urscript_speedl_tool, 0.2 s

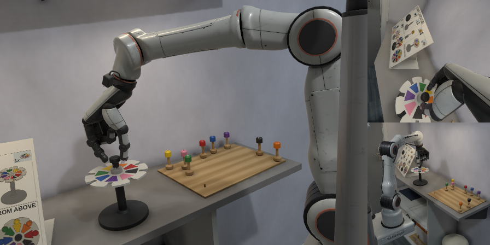R -221 280 780, 13 99 -3, -92 13 37, 24, tips 21 35 177, 22 99 178, 9 61 105, -14 58 94, -30 56 85. Base. Camera 469, -2 26 97, 100 10 0

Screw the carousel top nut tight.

speedl(in_tool([0.004, -0.002, 0.003, 0.08, -0.17, -1.26]), a=5)
rq_move(211)
set_thumb([0.000, 0.000, 0.000])
set_index([0.000, 0.000, 0.000])
set_middle([0.000, 0.000, 0.000])
set_ring([0.000, 0.000, 0.000])
set_little([0.000, 0.000, 0.000])
set_base([0.000, 0.000, 0.00])
